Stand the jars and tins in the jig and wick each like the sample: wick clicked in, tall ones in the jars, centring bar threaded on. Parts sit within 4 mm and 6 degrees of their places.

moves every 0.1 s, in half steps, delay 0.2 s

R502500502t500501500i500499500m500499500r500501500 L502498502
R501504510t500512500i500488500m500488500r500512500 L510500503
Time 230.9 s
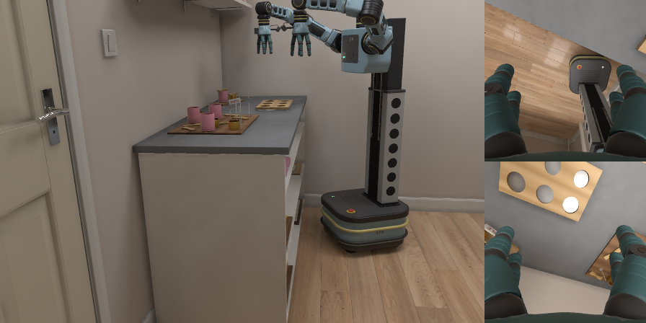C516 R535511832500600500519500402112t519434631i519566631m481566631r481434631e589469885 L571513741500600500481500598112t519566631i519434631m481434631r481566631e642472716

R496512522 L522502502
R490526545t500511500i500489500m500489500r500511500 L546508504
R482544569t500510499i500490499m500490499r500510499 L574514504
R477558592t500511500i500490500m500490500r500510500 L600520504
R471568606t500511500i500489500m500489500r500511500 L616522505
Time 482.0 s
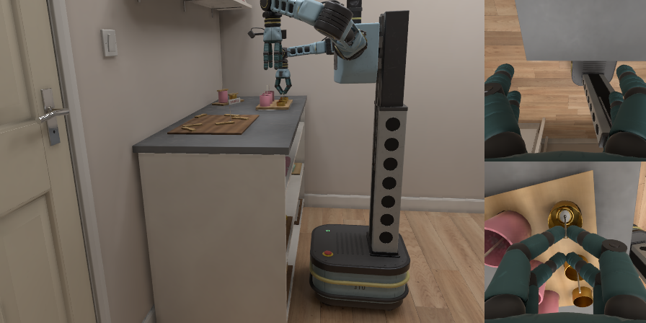C516 R563570866500600500592500461000t518493631i519509632m481508631r481493631e628506827 L532520644500600500520500598112t519566631i519434631m481434631r481566631e574486583

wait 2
Rr500498500
hold
R502492498
R502480498
R502458498
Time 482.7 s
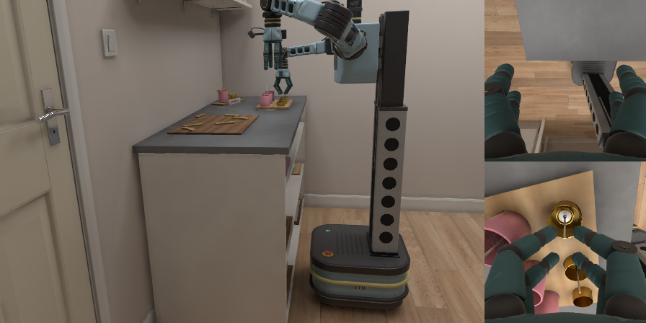C516 R563570866500600500592500461017t518484631i519516631m481516631r481485631e628506827 L532520644500600500520500598112t519566631i519434631m481434631r481566631e574486583

R502430498
R499412492
R498406480
R491420457
R486444429i500499500
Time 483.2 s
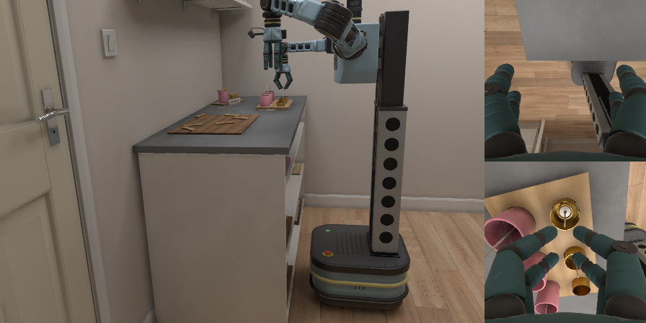C516 R563563866499600500592500461017t518484631i519517631m481516631r481484631e629505827 L532520644500600500520500598112t519566631i519434631m481434631r481566631e574486583

R480468402
R475484386
R477494390
R483498410
R491500441
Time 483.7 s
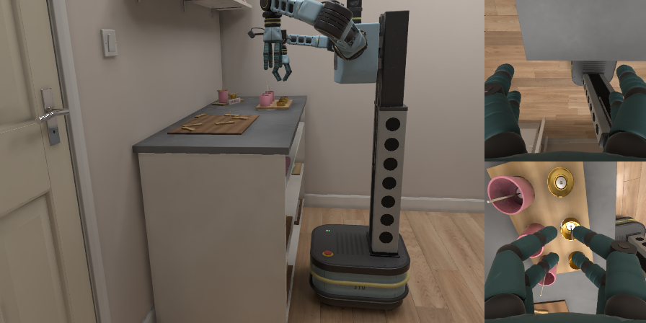C516 R560550855499600501592501461016t518484631i519516631m481516631r481484631e632503827 L532520644500600500520500598112t519566631i519434631m481434631r481566631e574486583

R497500468
R499500486
hold
hold
hold
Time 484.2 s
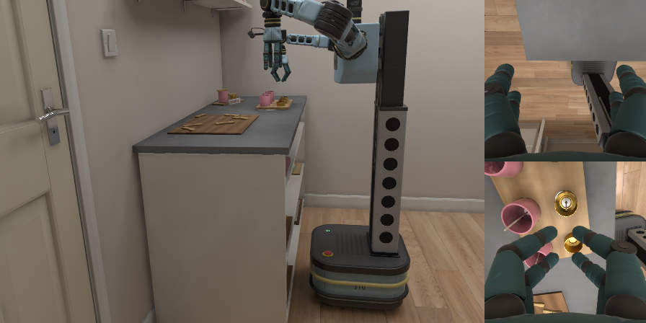C516 R557549840500600500592500461016t518484631i519516631m481516631r481484631e632503827 L532520644500600500520500598112t519566631i519434631m481434631r481566631e574486583

B500502503
B501509513
B502518527
B503528541
B504537554
B504544564
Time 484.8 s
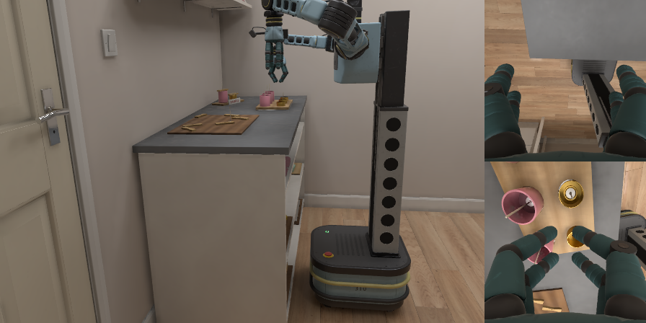C516 R551550835499600499594500465016t518484631i519516631m481516631r481484631e626503824 L534520638500600499516501599112t519566631i519434631m481434631r481566631e578486578

B504548572
B503551576
B503553577
B504552575
B504548571
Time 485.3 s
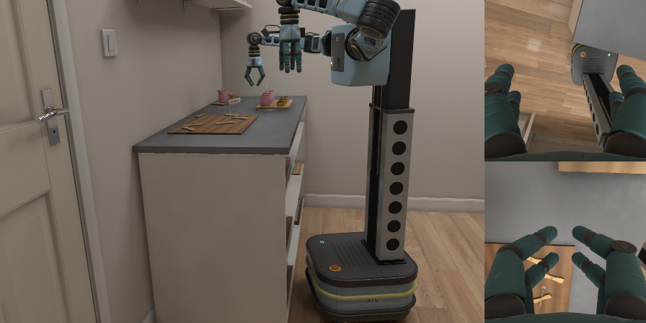C516 R520549795500600500599500484016t518484631i519516631m481516631r481484631e592503797 L542520598500600500496500600112t519566631i519434631m481434631r481566631e601486546

B503543564
B503536554
B503527541
B502518527
B501509512
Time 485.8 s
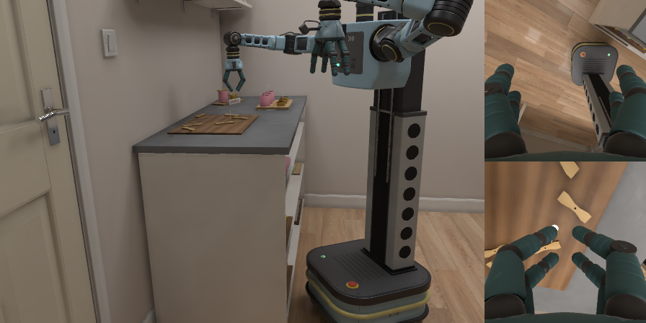C516 R493549735500600500599500511016t518484631i519516631m481516631r481484631e564503761 L567520551500600500469500595112t519566631i519434631m481434631r481566631e634486520

hold
hold
hold
hold
hold
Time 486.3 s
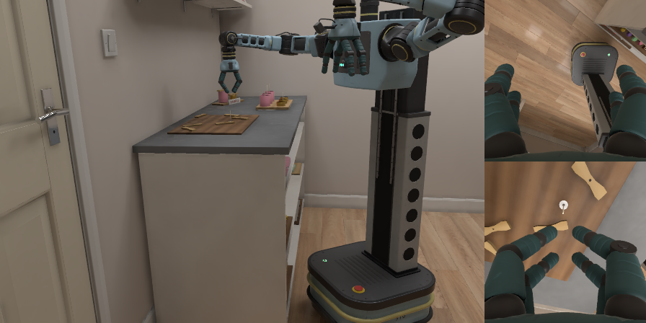C516 R489549724500600500599500516016t518484631i519516631m481516631r481484631e560503753 L573520545500600500465500594112t519566631i519434631m481434631r481566631e641486516

hold
hold
hold
R500508500
R500522500
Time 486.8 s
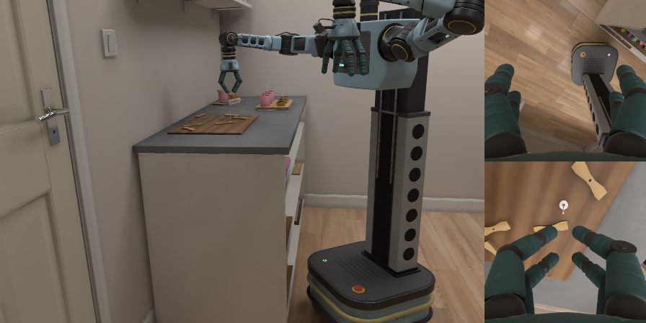C516 R489549724500600500599500516016t518484631i519516631m481516631r481484631e560503753 L573520544500600500465500594112t519566631i519434631m481434631r481566631e641486516

R498546500
R496568502
R498584502
R500588502
R502574500
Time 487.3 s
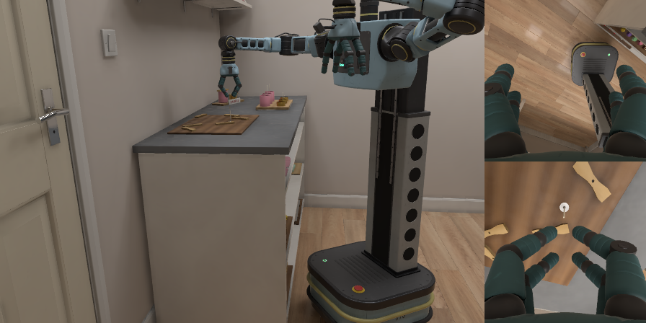C516 R489556724500600500599500516016t518484631i519516631m481516631r481484631e560504753 L573520545500600500465500594112t519566631i519434631m481434631r481566631e641486516

R502552500
R504528500
R502510500
hold
hold
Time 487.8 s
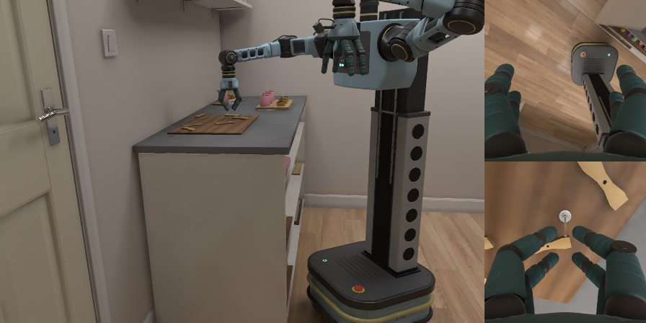C516 R488569724500600500599500516016t518484631i519516631m481516631r481484631e559506753 L573520545500600500465500594112t519566631i519434631m481434631r481566631e641486516

Rt500506500i500496500m500495500r500505500
hold
Rt500506500i500496500m500495500
Rt500506500i500496500m500495500r500505500
Rt500506500i500496500m500495500r500505500
Rt500505500i500496500m500495500
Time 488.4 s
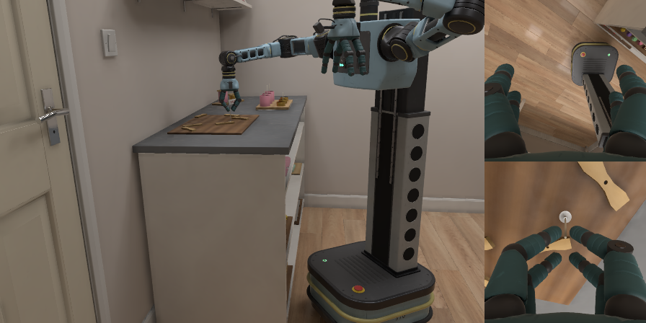C516 R488570724500600500599500516008t518489631i519513631m481512631r481488631e559506753 L573520545500600500465500594112t519566631i519434631m481434631r481566631e641486516

R502496500t500501500i500496500m500495500r500505500
R502484500t500502499i500499499m500499499r500501499
R502464500i500499499
R502428500r500500499
R506400500
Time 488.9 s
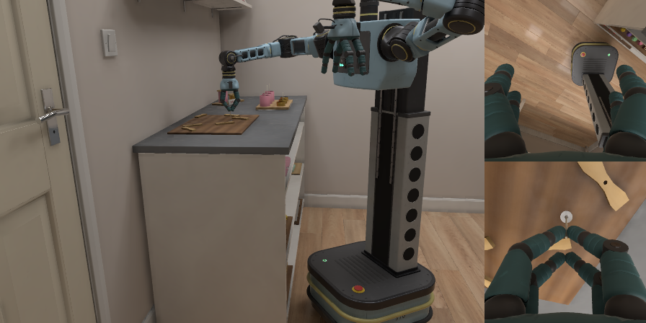C516 R488569724500600500599500516000t518493632i519509631m481507631r481493631e559506753 L573520545500600500465500594112t519566631i519434631m481434631r481566631e641486516

R515396507
R527410514
R536440521
R538464521
R529484516
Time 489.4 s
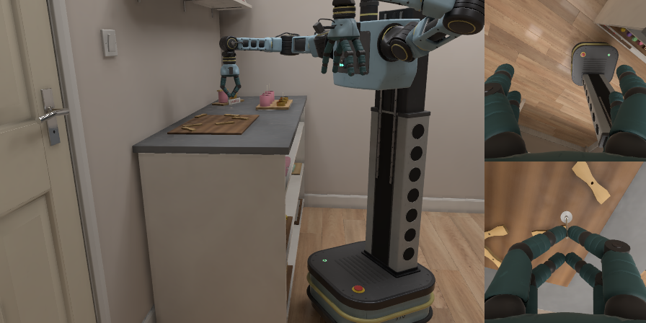C516 R489554725499600500599501516000t518494631i519510631m481507630r481492630e561503754 L573520545500600500465500594112t519566631i519434631m481434631r481566631e641486516

hold
hold
hold
hold
R504498500
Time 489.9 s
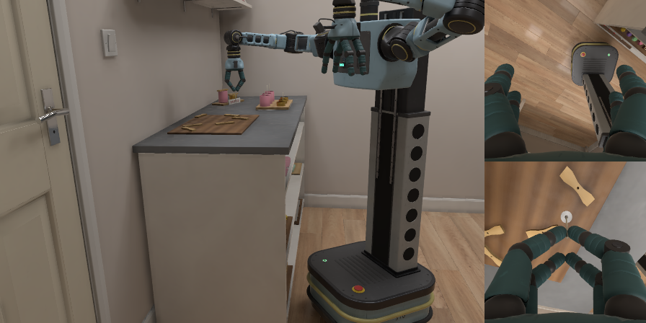C516 R495548728500600499599500516000t518494631i519510631m481507630r481492630e566501756 L573520545500600500465500594112t519566631i519434631m481434631r481566631e641486516

B500499497
B501495487
B501490473
B502484459
B502480446
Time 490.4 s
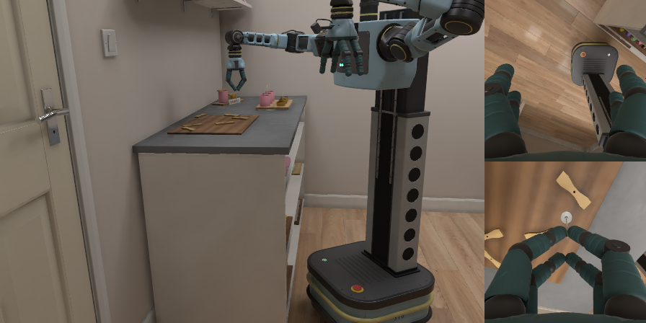C516 R497548732500600500599500514000t518494631i519510631m481507630r481492630e567501757 L570520546500600500467500594112t519566631i519434631m481434631r481566631e638486516

B503476436
B503473429
B503471424
B502470422
B502471423
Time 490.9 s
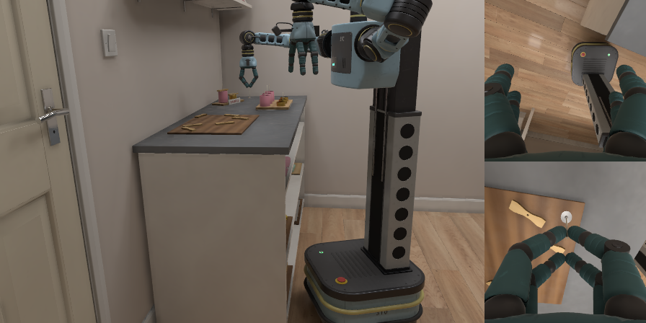C516 R514548769500600500600500492000t518494631i519510631m481507630r481492630e586501777 L546520573500600500488500599112t519566631i519434631m481434631r481566631e609486527

B502473428
B503476435
B503479444
B502484456
B501489470
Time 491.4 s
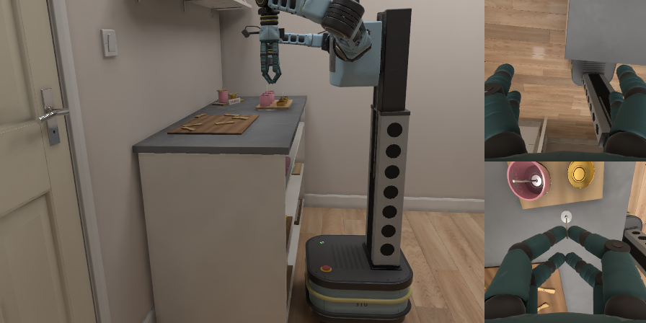C516 R545548808500600499594500467000t518494631i519510631m481507630r481492630e618501797 L526520610500600500514500599112t519566631i519434631m481434631r481566631e574486549

B500494485
hold
hold
hold
hold
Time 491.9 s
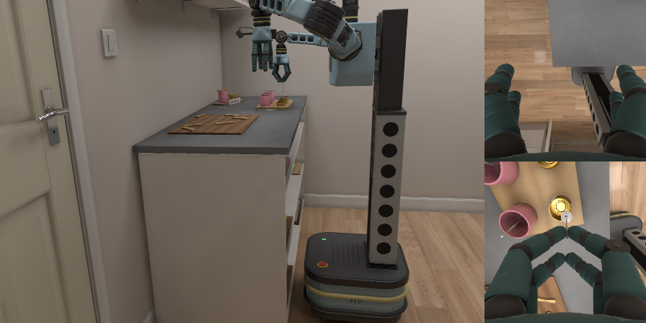C516 R556548818500600500592500460000t518494631i519510631m481507630r481492630e630501802 L522520621500600500521500598112t519566631i519434631m481434631r481566631e563486560

hold
hold
hold
hold
R496508500
R492520503
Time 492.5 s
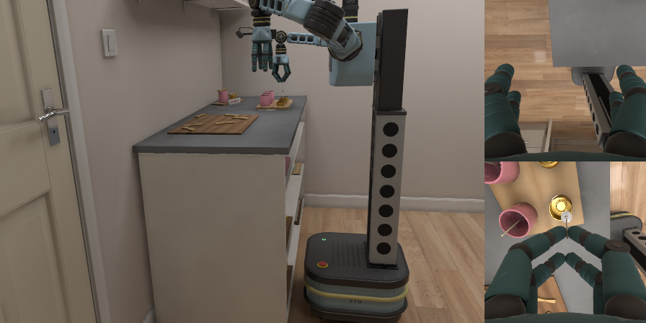C516 R555548817500600500592500460000t518494631i519510631m481507630r481492630e630501802 L522520621500600500521500598112t519566631i519434631m481434631r481566631e563486560

R488546505
R486568505
R490582503
R496582502
R500564500
